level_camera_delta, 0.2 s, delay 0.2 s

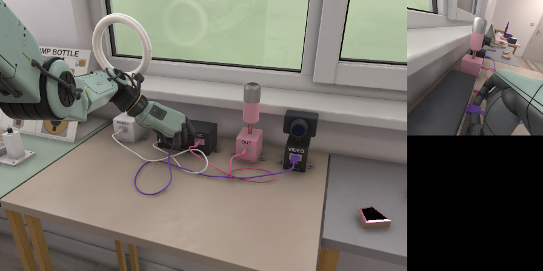R -74 474 913, 21 91 36, 91 -5 -41, 6, tips 21 38 129, 24 73 131, 8 54 76, -13 51 67. Base. Camera 514, 0 44 90, 100 1 0

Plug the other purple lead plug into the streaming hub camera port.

R500498501500500500505t501496500i500503499m500500500r500500500 B500500500
